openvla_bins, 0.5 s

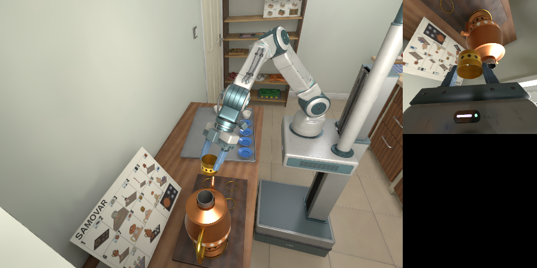R 28 92 660, -35 90 26, 63 43 -65, 57. Camera 827, -8 -79 -61

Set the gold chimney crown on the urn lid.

117 159 65 124 116 122 109
